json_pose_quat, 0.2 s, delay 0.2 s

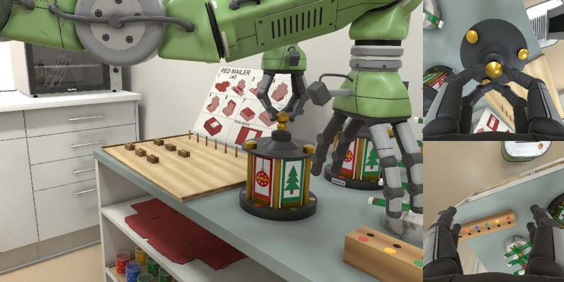R 484 -332 175, 0 0 -100, 0 100 0, 126, tips 18 -74 147, 18 74 147, -18 74 147, -18 -74 147. L 556 4 206, 0 0 -100, -95 31 0, 24, tips 19 20 146, 18 -20 147, -18 -5 145, -18 5 145. Base. Camera 135 -702 353, 33 91 -25, 94 -34 1
{"right": {"position": [0.484, -0.332, 0.175], "rotation": [0.001, 0.000, -1.000, 0.000], "gripper": 0.126, "thumb": [0.018, -0.074, 0.147], "index": [0.018, 0.074, 0.147], "middle": [-0.018, 0.074, 0.147], "ring": [-0.018, -0.074, 0.147]}, "left": {"position": [0.556, 0.004, 0.206], "rotation": [0.001, -0.587, 0.809, 0.000], "gripper": 0.024, "thumb": [0.019, 0.020, 0.146], "index": [0.018, -0.020, 0.147], "middle": [-0.018, -0.005, 0.145], "ring": [-0.018, 0.005, 0.145]}, "base": [0.000, 0.000, 0.000]}

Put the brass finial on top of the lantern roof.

{"left": {"position": [0.565, -0.003, 0.207], "rotation": [0.000, -0.282, 0.959, 0.001], "gripper": 0.009, "thumb": [0.019, 0.003, 0.140], "index": [0.018, 0.006, 0.136], "middle": [-0.018, 0.016, 0.133], "ring": [-0.018, -0.016, 0.133]}}
